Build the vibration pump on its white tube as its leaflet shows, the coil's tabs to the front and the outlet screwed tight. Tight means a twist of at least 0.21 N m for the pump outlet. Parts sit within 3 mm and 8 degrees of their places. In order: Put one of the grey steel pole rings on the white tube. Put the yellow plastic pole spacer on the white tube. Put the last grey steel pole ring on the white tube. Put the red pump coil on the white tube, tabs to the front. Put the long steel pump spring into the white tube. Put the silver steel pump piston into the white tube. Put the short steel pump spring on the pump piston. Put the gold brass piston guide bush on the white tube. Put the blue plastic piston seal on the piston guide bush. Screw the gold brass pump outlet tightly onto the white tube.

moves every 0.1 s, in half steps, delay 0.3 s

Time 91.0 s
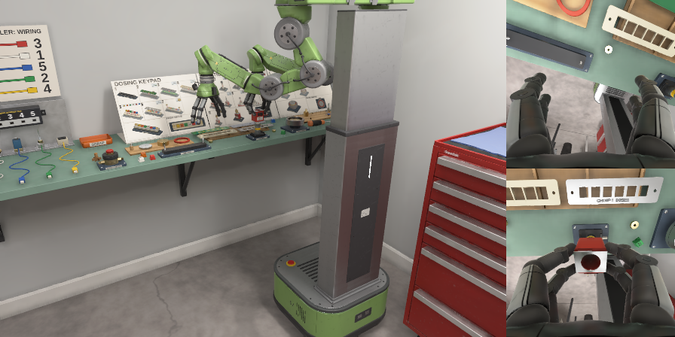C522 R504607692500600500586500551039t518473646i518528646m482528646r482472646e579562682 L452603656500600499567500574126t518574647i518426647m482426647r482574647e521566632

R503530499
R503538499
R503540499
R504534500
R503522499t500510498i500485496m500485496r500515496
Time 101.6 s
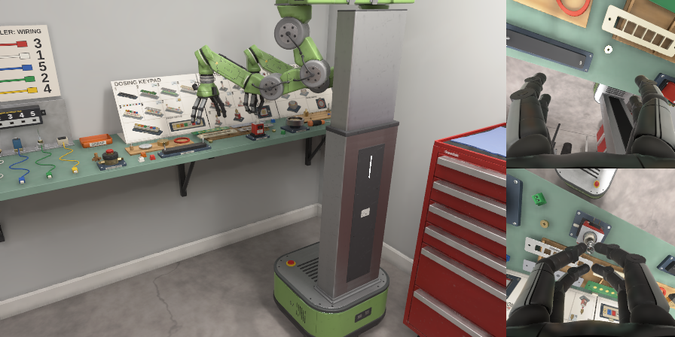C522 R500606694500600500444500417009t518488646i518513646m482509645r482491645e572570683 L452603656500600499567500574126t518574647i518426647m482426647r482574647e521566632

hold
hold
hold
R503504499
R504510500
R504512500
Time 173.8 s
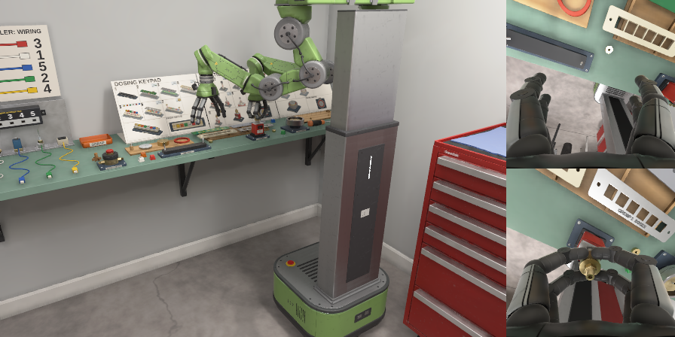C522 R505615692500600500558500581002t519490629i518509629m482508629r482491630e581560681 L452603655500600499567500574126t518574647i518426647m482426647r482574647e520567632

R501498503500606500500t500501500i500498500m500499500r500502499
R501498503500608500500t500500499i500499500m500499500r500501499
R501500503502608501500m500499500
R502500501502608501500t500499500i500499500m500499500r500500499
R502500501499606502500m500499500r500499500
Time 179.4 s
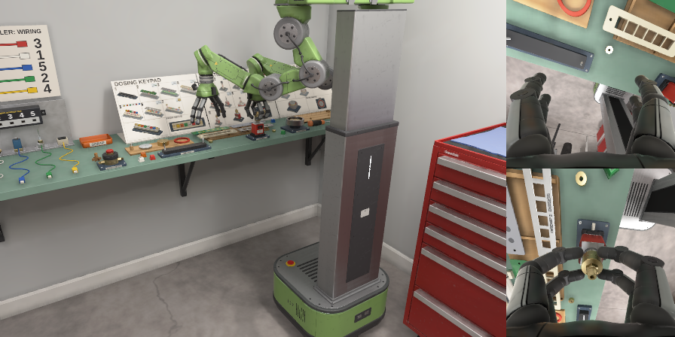C522 R504615692500600500570500429017t519484630i518517631m482516631r482483630e580565682 L452603656500600499567500574126t518574647i518426647m482426647r482574647e520567632

R503498499500396500500
R504498500500396500500
R504498500500394500500
R503500499500394500500
R503500499500394500500
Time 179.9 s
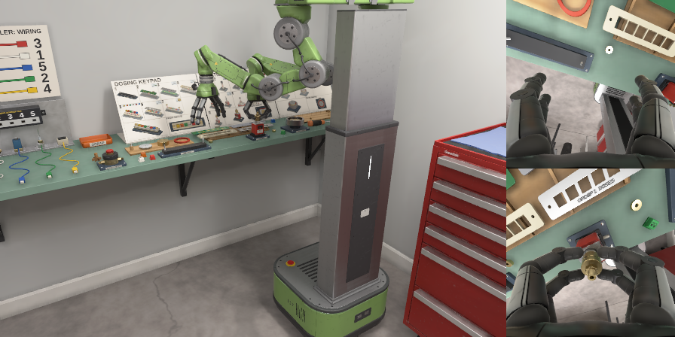C522 R504615692500600500598500520017t519484630i518517631m482516631r482483630e580561682 L452603656500600499567500574126t518574647i518426647m482426647r482574647e520567632

R503498499500394500500
R503498499500394500500
R503498499500402500500e499496502
R503498499500416500500
R503498499500442500500t500505500i500495500m500495500r500505500
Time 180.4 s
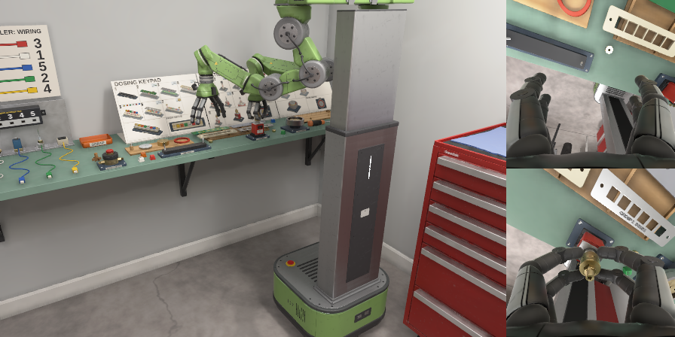C522 R504615692500600501526499596017t519484630i518517631m482516631r482483630e581556681 L452603656500600499567500574126t518574647i518426647m482426647r482574647e520567632

R503498499500472500500
Rt500505500i500495500m500495500
Rt500499500i500499499m500498499r500501500
Rt500502498i500495497m500495497r500505498
Rt500505497i500492496m500491495r500509496
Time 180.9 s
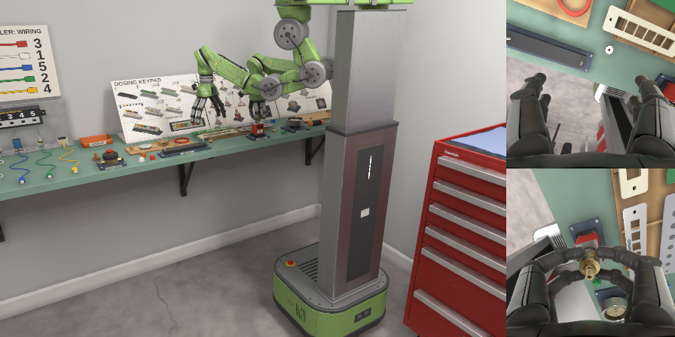C522 R504615692500600501472499596010t519487630i518513631m482513631r482486630e581555681 L452603656500600499567500574126t518574647i518426647m482426647r482574647e520567632

R502498501500518500500t500503498i500495498m500495497r500505497
R500498500499548502500t500502499i500497499m500496498r500504498
R501498498499574502500
R501498498500594500500t500504499i500496499m500495498r500506498
R500498500500604500500i500495498m500494498r500506497
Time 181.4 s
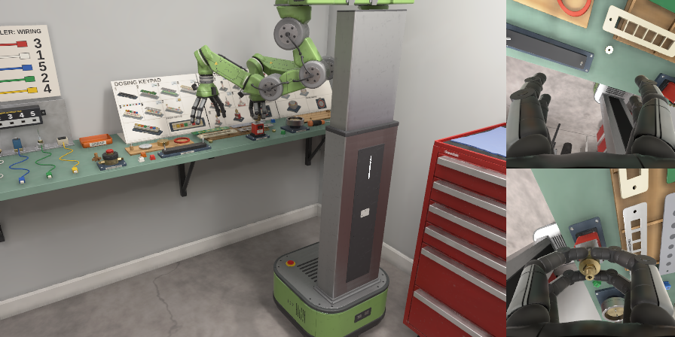C522 R504615692500600501482499598002t519490629i518508628m482508629r482490629e581556681 L452603656500600499567500574126t518574647i518426647m482426647r482574647e520567632

R500498500502608501500
R500498500502608501500i500497499m500497498r500505498
R500498500500606500500t500501500i500499500m500498499r500503499
R499498502500606500500m500499499r500502499
R499500502500608500500i500499500m500499500r500501499
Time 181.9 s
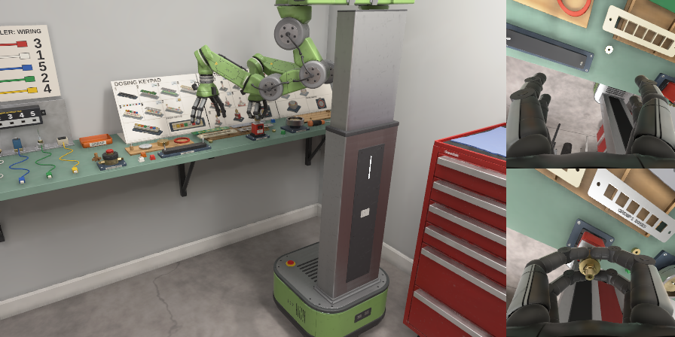C522 R505615692500600500559500581001t519491629i518508629m482508629r482491630e581560681 L452603655500600499567500574126t518574647i518426647m482426647r482574647e520567632

R499500502502608501500t499500500i500500501m500499500
R501500503502608501500m500499500r500499500
R502500501500606500500i500499500m500497500
R502500501500606500500m500497500
R502500501500608500500
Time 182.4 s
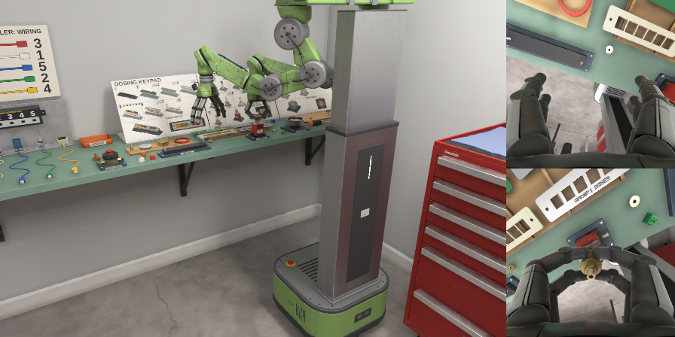C522 R504615692500600501600500494002t519491630i518509630m482510630r482491630e580565682 L452603655500600500567500574126t518574647i518426647m482426647r482574647e520567632

R502500501500608500500i500499500
R502500501500606500500m500498499
R502500501500606500500
R500500500500608500500
R500500500500608500500
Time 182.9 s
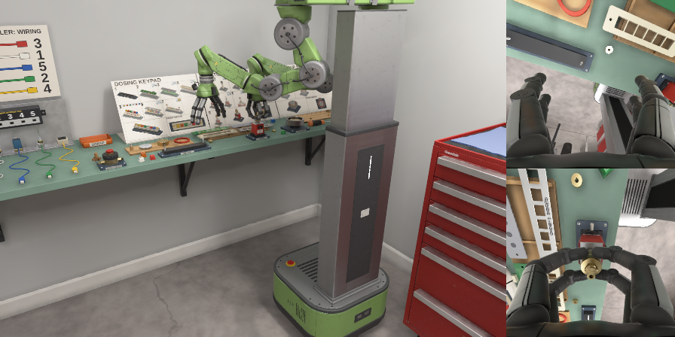C522 R504615692500600500540500408003t518490630i518509630m482510631r482490630e579571682 L452603656500600499567500574126t518574647i518426647m482426647r482574647e520567632

R500500500502606501500
R499500502502608501500
R501500503500608500500e496508503
R501500503500608500500
R501500503500606500500e498500499
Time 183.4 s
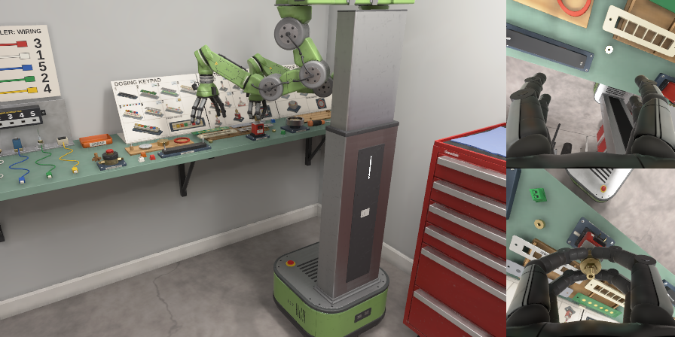C522 R504615692500600501453500412003t518490630i518509630m482510631r482490630e578575682 L452603656500600499567500574126t518574647i518426647m482426647r482574647e520567632

R501500503499606502500
R501500503499608502500
R502500501500608500500
R502500501500600500500
R502500501502586501500
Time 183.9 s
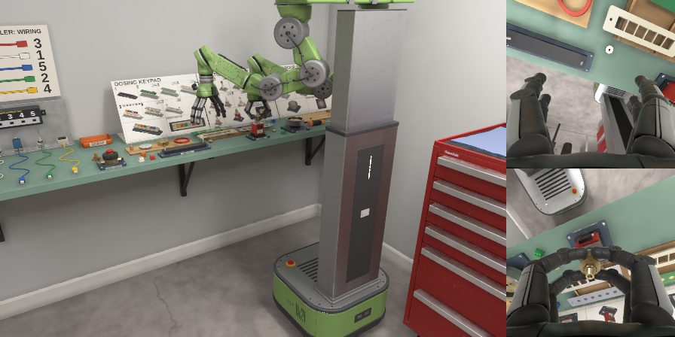C522 R504615692500600500400500492003t518489631i518508630m482509631r482489630e577577682 L452603655500600499567500574126t518574647i518426647m482426647r482574647e520566632

R502500501500558500500
R502500501500526500500
hold
hold
Rt500501500i500501500r500501500
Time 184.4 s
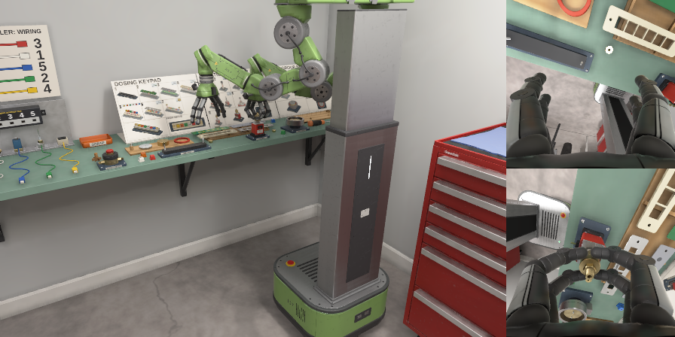C522 R504615692500600500427500569003t518489631i518508630m482509631r482489630e576580682 L452603656500600499567500574126t518574647i518426647m482426647r482574647e520567632

Rt501500500i500503500m500501500r500499500
Rt500497500i500506501m500505500r500497500
Rt500495500i500508501m500507500r500495500
Rt500495500r500495500
Rt500496500
Rt500499500r500497501
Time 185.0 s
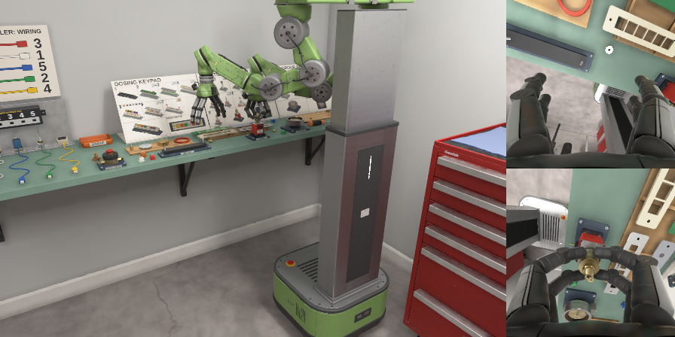C522 R504615692500600500428499569011t518486631i518513631m482513631r482487630e576580682 L452603656500600499567500574126t518574647i518426647m482426647r482574647e520567632

Rr500499500
R504498500500494500500
R504498500500464500500r500501500
R503500499500430500500
R503500499500408500500
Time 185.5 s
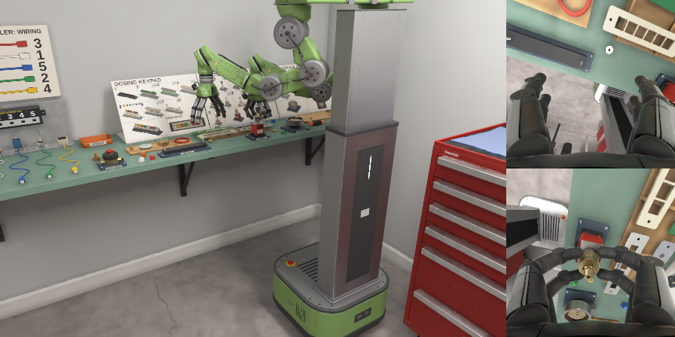C522 R504615692500600500427500568017t518483631i518517631m482516631r482483631e576580682 L452603655500600499567500574126t518574647i518426647m482426647r482574647e520566632

R503498499500398500500
R503498499500394500500
R503498499500394500500
R503498499500394500500
R503498499500394500500
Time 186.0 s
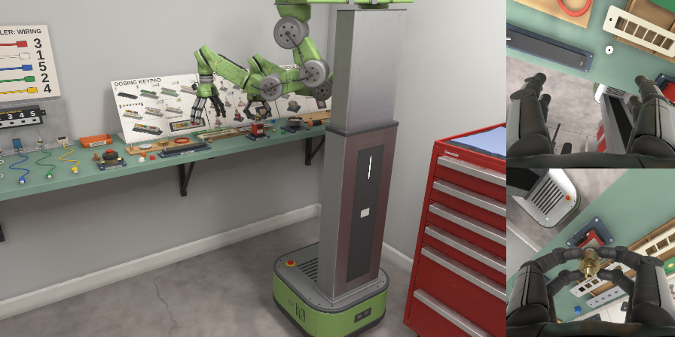C522 R504615692500600500400500491017t518483631i518517631m482516631r482484631e577577682 L452603656500600499567500574126t518574647i518426647m482426647r482574647e520566632

R503498499500394500500
R503498499500394500500
R503500499500394500500
R503500499500394500500
R503498499500394500500
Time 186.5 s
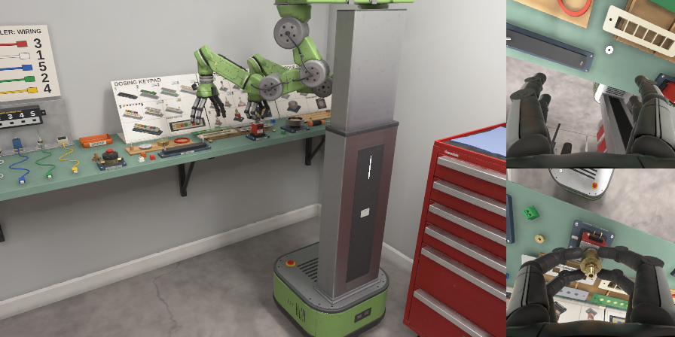C522 R504615692500600500445500416017t518483631i518517631m482516631r482484631e578574682 L452603656500600499567500574126t518574647i518426647m482426647r482574647e520566632

R503496499502394501500
R503498499500394500500
R503500499500396500500
R503498499500404500500
R503498499500420500500t500503500i500497500m500497500r500503500
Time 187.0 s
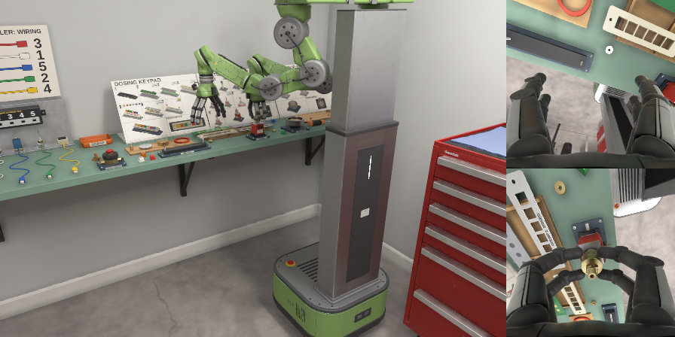C522 R504615692500600500541500409017t518483631i518517631m482516631r482484631e579570682 L452603656500600499567500574126t518574647i518426647m482426647r482574647e520566632

R503498499500452500500t500505500i500495500m500495500r500505500
Rt500505500i500495500m500495500r500505500
Rt500500499i500498499m500499499r500501499
Rt500502498i500495497m500495497r500505497e508462498
Rt500505497i500492495m500491495r500508496e508460498
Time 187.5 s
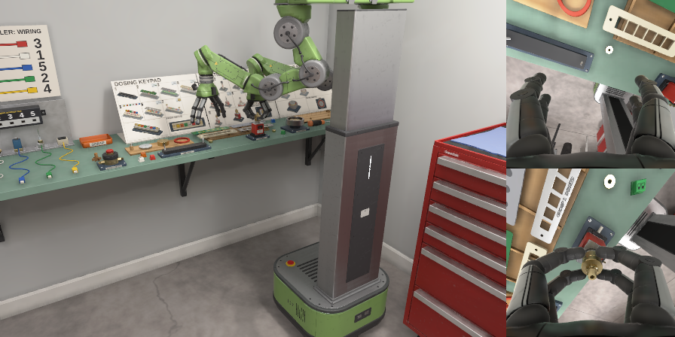C522 R504615692500600500590500455011t518487631i518514631m482513631r482487631e579567682 L452603656500600499567500574126t518574647i518426647m482426647r482574647e520567632

Rt500507497i500490495m500489495r500510496
Rr500508496
R502498501502506501500t500504498i500492496m500490495r500508496
R502498501502536501500i500493497m500492496r500507497
R502498501500570500500t500502499i500495498m500493497r500505498
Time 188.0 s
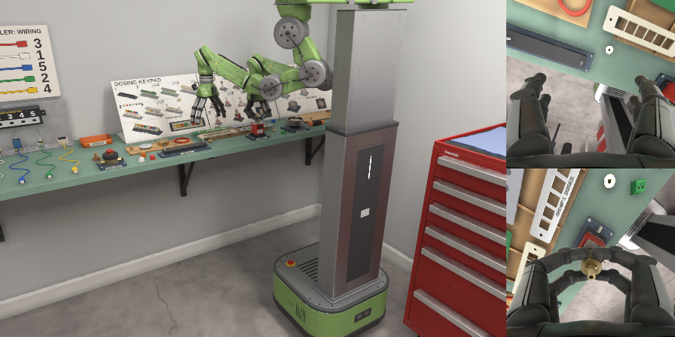C522 R504615692500600500589500455002t518491629i518509629m482510630r482492629e579567682 L452603655500600499567500574126t518574647i518426647m482426647r482574647e520567632

R502498501499590502500t500501500i500497499m500495498r500503499
R502500501500598500500i500498499m500496498r500501499
R502500501500602500500t500499500i500499499m500497499
R502500501500602500500i500499500m500498499r500499500
R502500501500602500500i500500501
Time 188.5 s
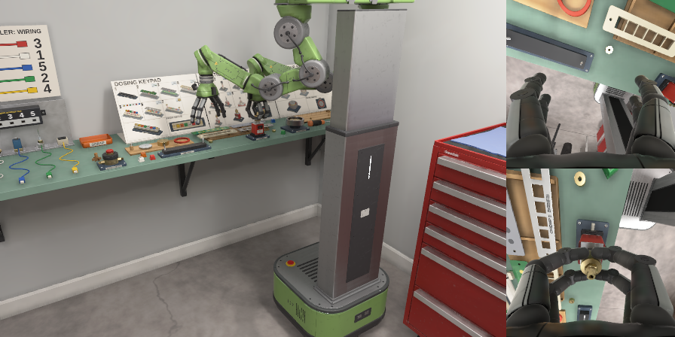C522 R504615692500600500554500416002t518491629i518509629m482510630r482492629e579569682 L452603656500600499567500574126t518574647i518426647m482426647r482574647e520567632

R500500500500602500500t500499501m500499500
R500500500500604500500
R501500503502604501500
R501500503502602501500
R501500503500602500500i500501500
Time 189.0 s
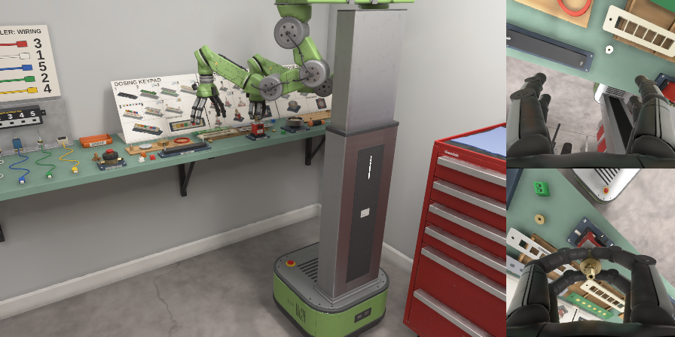C522 R505615692500600500462500407003t518490630i518509629m482510630r482491629e578574682 L452603655500600499567500574126t518574647i518426647m482426647r482574647e520567632

R501500503499602502500
R501500503499602502500
R501500503500592500500
R501498503500576500500
R502498501500546500500
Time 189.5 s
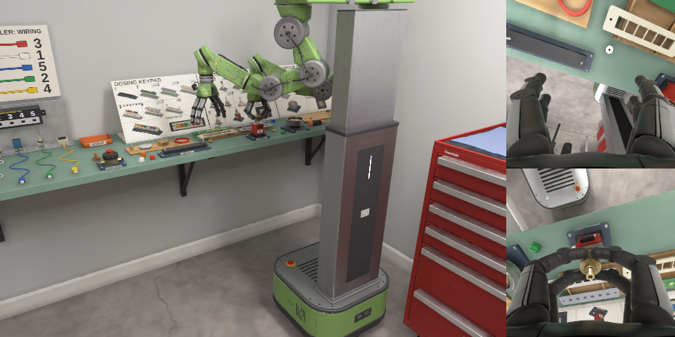C522 R504615692500600500402500478003t518489630i518509629m482510630r482490630e577578682 L452603655500600500567500574126t518574647i518426647m482426647r482574647e520567632

hold
hold
R502500501500530500500
R502500501502558501500
R502498501502566501500i500500501
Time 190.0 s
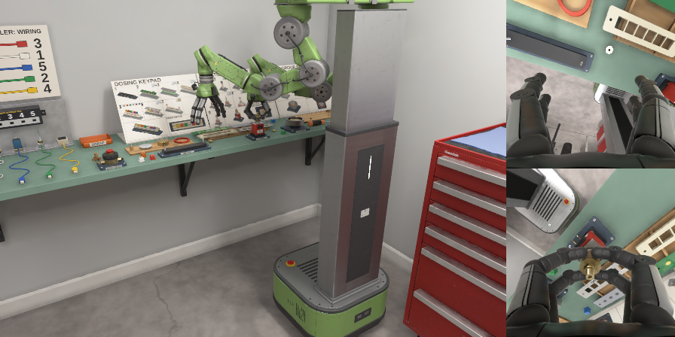C522 R504615692500600500403500524004t518489630i518509629m482509630r482490630e576580682 L452603656500600499567500574126t518574647i518426647m482426647r482574647e520567632

R502498501500560500500t500501499
R502500501499536502500m500499499
R502500501499512502500i500501500
Rt500501500
Rr500502500
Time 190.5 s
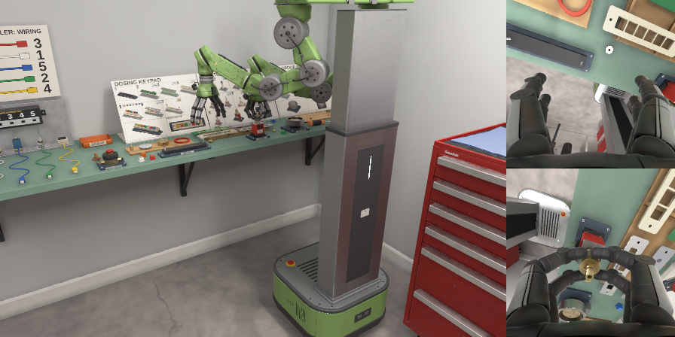C522 R504615692500600501426499567003t518489630i518508629m482509630r482490630e576581682 L452603656500600499567500574126t518574647i518426647m482426647r482574647e520567632

hold
Rt500499500i500502501m500501500r500500501
Rt500497500i500506501m500505501r500497501
Rt500495500i500508501m500507501r500494501
Rt500495501i500508502r500494501
Rt500496500r500495500
Rt500499500i500502500r500498500
hold
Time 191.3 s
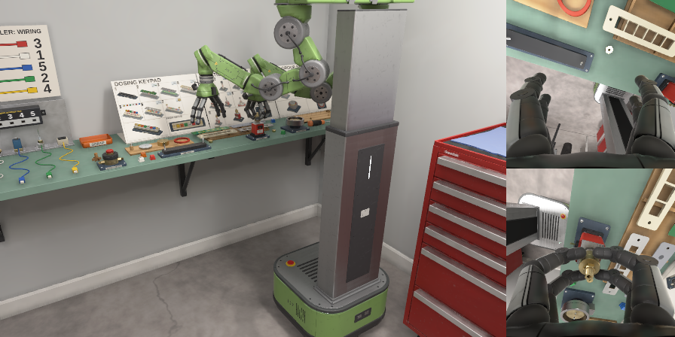C522 R504615692500600500426500567010t518486630i518512630m482513630r482487630e576581682 L452603656500600499567500574126t518574647i518426647m482426647r482574647e520567632

R504498497500496500500
R503498499500470500500
R503498499500440500500
R504498500500422500500
R503498499500414500500
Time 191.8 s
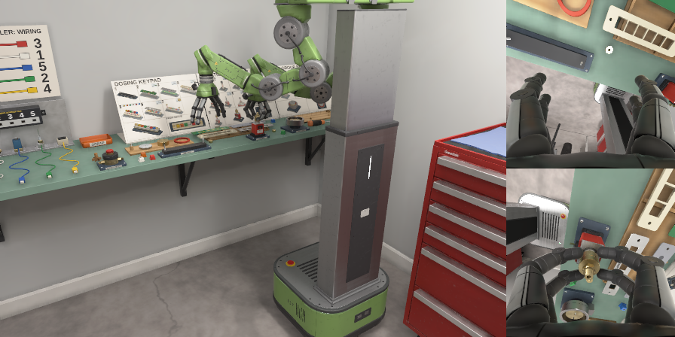C522 R504615692500600500423500564017t518483630i518517630m482516631r482483631e576581682 L452603655500600499567500574126t518574647i518426647m482426647r482574647e520566632

R503498499500410500500
R503500499500412500500
R503500499500422500500
R503498499500436500500t500503500i500497500m500497500r500503500
R503498499500462500500t500506500i500495500m500495500r500505500
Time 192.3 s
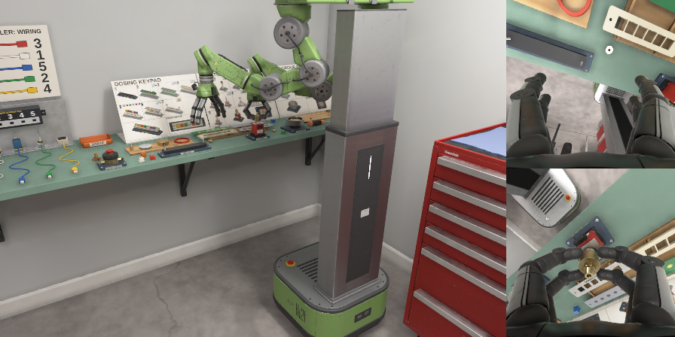C522 R504615692500600500400500493017t518483630i518517630m482516631r482483631e577578682 L452603656500600499567500574126t518574647i518426647m482426647r482574647e520566632

Rm500495500r500505500
Rt500500499i500500499m500499499r500501499
Rt500501498i500497498m500497498r500503498
Rt500503497i500494496m500494496r500506496
R503498499500506500500t500502498i500496498m500497498r500503498
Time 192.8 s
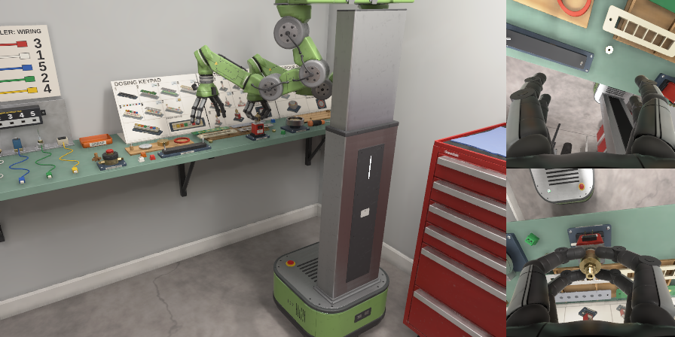C522 R504615692500600500411500455010t518487631i518513631m482512631r482487631e577577682 L452603656500600499567500574126t518574647i518426647m482426647r482574647e520566632

R503498499502538501500t500504499i500495498m500497499r500503499
R502498501502574501500t500504499i500495498m500498500
R502498501500588500500t500504499i500495498m500496499r500503499
R502498501500582500500t500504498i500494497m500496498r500504498
R502498501500550500500t500505497m500495497r500504498
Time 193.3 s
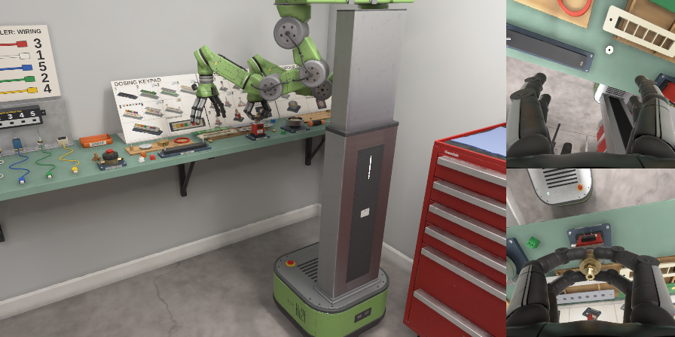C522 R504616692500600501406500466007t518488629i518511629m482508628r482491628e577578682 L452603655500600499567500574126t518574647i518426647m482426647r482574647e520567632

hold
Rt500506497i500494497m500494498r500505498e512472499
Rt500506498i500495498m500495499r500504499e512472499
Rt500505498i500496498m500496499r500503499
hold
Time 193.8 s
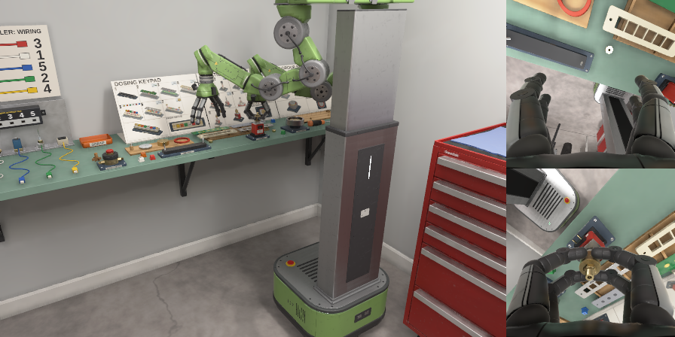C522 R504616692500600500402500521004t518489630i518509629m482507628r482492628e576580682 L452603656500600499567500574126t518574647i518426647m482426647r482574647e520567632

R502498501500506500500m500497498r500502499
R502498501500530500500t500503498i500498499m500499499r500501500
R502498501502556501500i500499500r500499501
R502498501502566501500t500502499i500501500m500500501
R502498501500560500500r500498501
R503498499500538500500t500501499m500501500r500497501
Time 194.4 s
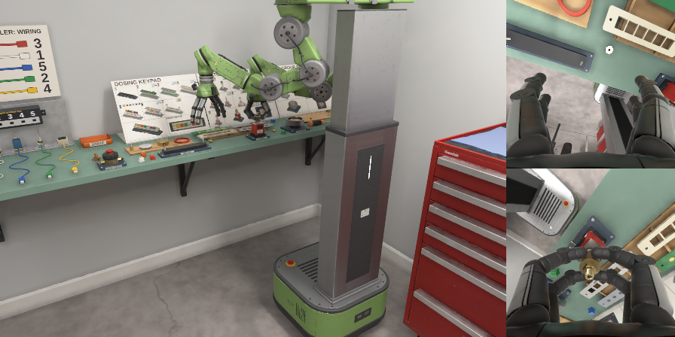C522 R504615692501600500406500535004t518489630i518508630m482508629r482493628e576580682 L452603656500600499567500574126t518574647i518426647m482426647r482574647e520567632

Ri500503501r500496502e508484498
Rt500501500e507486499
Ri500504501e507484499
Rm500500501e505488498
Re505488498
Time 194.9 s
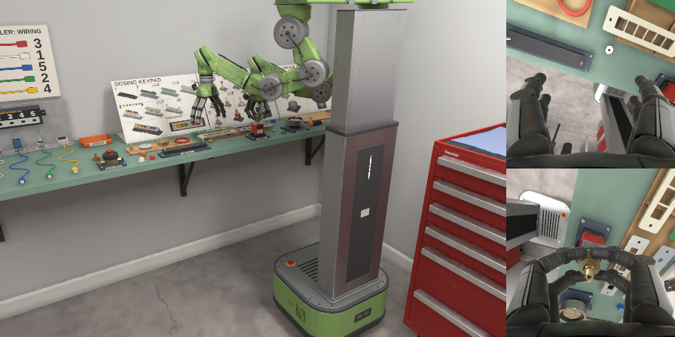C522 R504615692500600500423500564003t518488630i518508629m482509629r482493628e576581682 L452603656500600499567500574126t518574647i518426647m482426647r482574647e520567632

R502498501
Ri500503501r500497502e505486498
Rt500501500i500501501r500499501
Rt500499500i500501500r500499500
Rt500498500i500502500m500502500r500498500
Rt500497500i500503500m500503500r500497500
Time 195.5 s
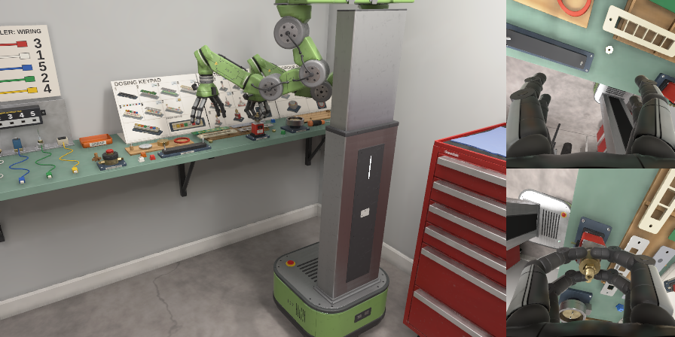C522 R504615692500600500423500564003t518489631i518508629m482509630r482493628e576579682 L452603655500600499567500574126t518574647i518426647m482426647r482574647e520566632

Rt500497500i500504500m500504500r500496500
Rt500494500i500510501m500506500r500491501
Rt500497500i500512502m500505500r500489503
Ri500514503r500486504
Ri500508502m500502500r500489503
Ri500501500r500497501
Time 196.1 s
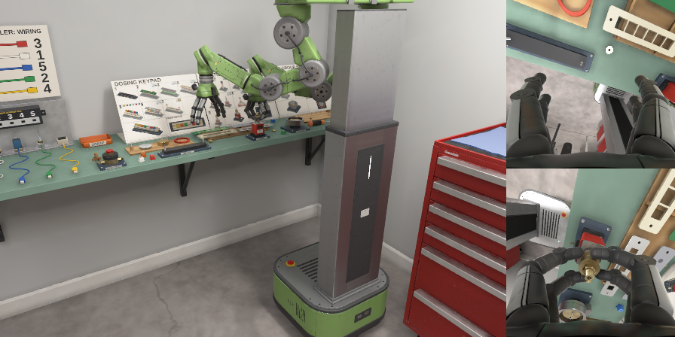C522 R504616692500600500423500564010t518483631i518509628m482514630r482492627e576580682 L452603656500600499567500574126t518574647i518426647m482426647r482574647e520567632

Ri500498500r500502500
R501496498t500497500i500501500m500503500r500501500e500494500
R503478499t500492500i500507500m500509500r500494500
R504454500t500487501i500512500m500513500r500488500
R508426507r500490500
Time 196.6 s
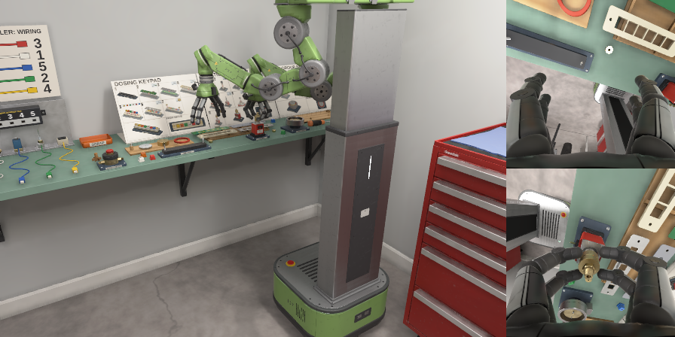C522 R504615692501600500424500565020t518482631i518519631m482517630r482481631e576579682 L452603656500600499567500574126t518574647i518426647m482426647r482574647e520567632

R515406522t500501500i500499500m500500501r500500499
R536430556t500499499i500502500m500502500r500498500
R552466589t500495502i500507504m500507504r500493504
R555490596t500490507i500511508m500511508r500489508
R548496583500500500500t500493506
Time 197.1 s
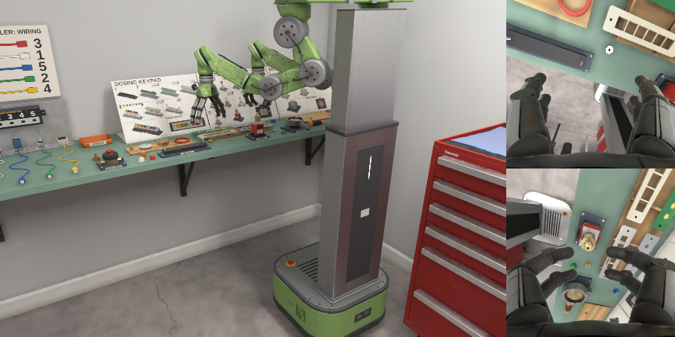C522 R506599696500600501424500565039t518473631i518527631m482528631r482472630e577566683 L452603655500600500567500574126t518574647i518426647m482426647r482574647e520566632

R534498559
R520498535
R510500515
hold
R504498500t500499500
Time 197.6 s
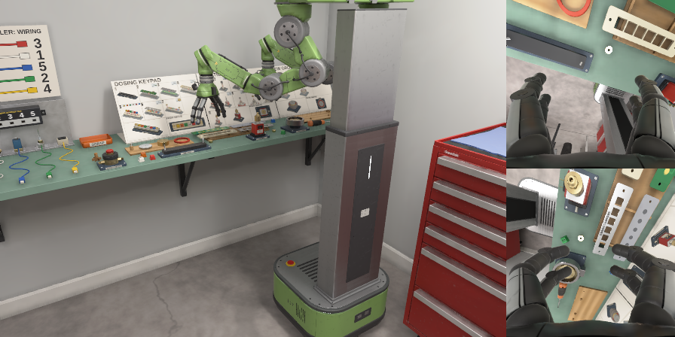C522 R518597717500600500424500565059t519463638i518538639m482538639r482462638e585562690 L452603656500600499567500574126t518574647i518426647m482426647r482574647e520566632

Rt500499501
Rt500499501
hold
hold
hold
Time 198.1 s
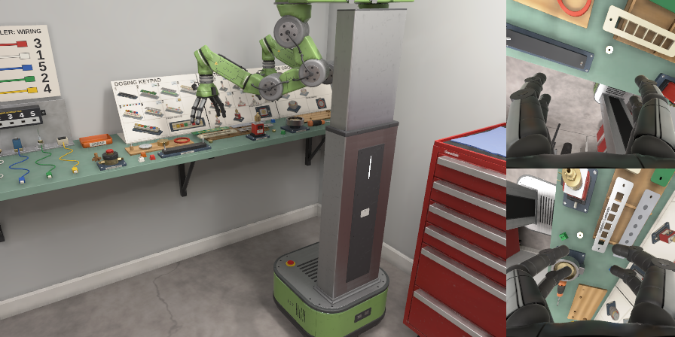C522 R518597718500600500424500565060t518462638i518538639m482538639r482462638e585562691 L452603656500600499567500574126t518574647i518426647m482426647r482574647e520566632

hold
hold
hold
hold
hold
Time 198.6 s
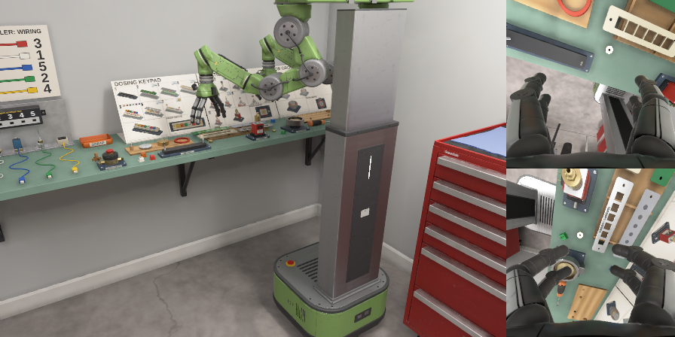C522 R518597718500600500424500565060t518462639i518538639m482538639r482462638e585562691 L452603655500600499567500574126t518574647i518426647m482426647r482574647e520566632

hold
hold
hold
hold
hold
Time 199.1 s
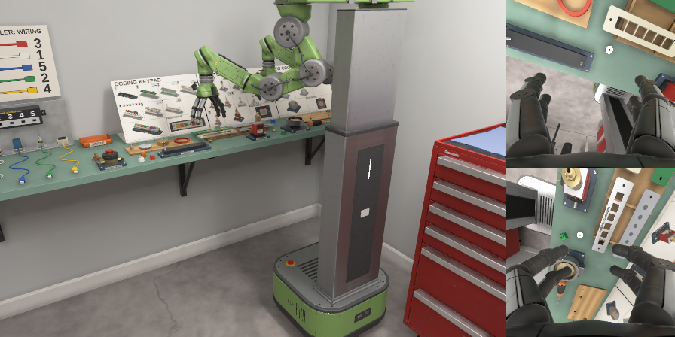C522 R518597718500600500424500565060t518462639i518538639m482538639r482462638e585562691 L452603656500600499567500574126t518574647i518426647m482426647r482574647e520566632

done
